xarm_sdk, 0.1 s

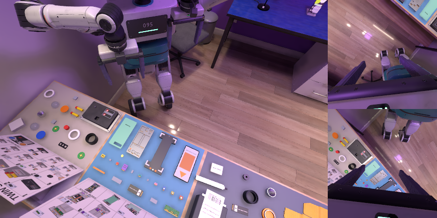R 410 -161 293, 0 0 -100, 0 100 0, 128. L 269 143 298, 0 0 -100, 0 -100 0, 128. Base. Camera 887 -147 826, -47 16 -87, 29 96 2
right.set_servo_cartesian([410.0, -161.4, 293.3, 180.0, -0.1, 179.9])
right.set_gripper_position(850)
left.set_servo_cartesian([268.5, 143.0, 298.4, 179.9, 0.0, 0.0])
left.set_gripper_position(850)
base.move(0.0, 0.0, 0.0)

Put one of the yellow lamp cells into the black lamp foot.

right.set_servo_cartesian([408.3, -171.3, 286.3, 180.0, -0.1, 178.9])
right.set_gripper_position(810)
left.set_servo_cartesian([268.5, 143.3, 298.4, 179.9, 0.0, 0.0])
